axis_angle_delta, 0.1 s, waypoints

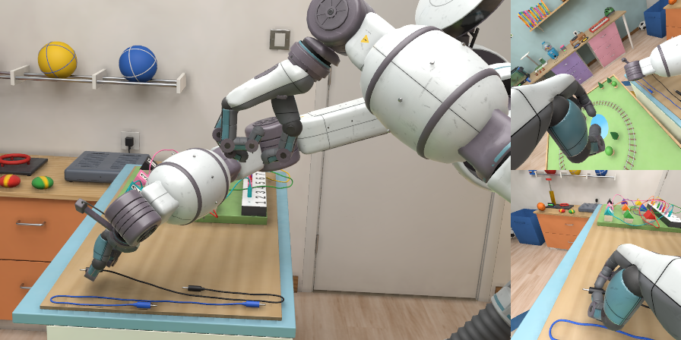R 886 142 43, 48 -2 -88, -4 -100 0, 0, tips 25 44 132, 27 72 135, 9 56 79. L 523 457 406, 0 0 -100, -100 0 0, 7, tips 24 -38 133, 26 -78 135, 8 -54 93. Base. Camera 446 1441 688, 7 -96 -28, -99 -9 5

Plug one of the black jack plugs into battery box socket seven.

right position: -2.4 -7.2 5.0; rotation: -0.02 0.54 0.84 10.3; thumb: 0.1 0.6 -0.2; index: 0.1 -0.5 -0.2; middle: 0.0 0.0 0.0
left position: 0.1 0.0 -0.1; rotation: 0.98 0.02 -0.19 0.4; gripper: 0.7; thumb: 0.0 0.0 0.0; index: 0.0 0.0 0.0; middle: 0.0 0.0 0.0
base: 0.0 0.0 0.0
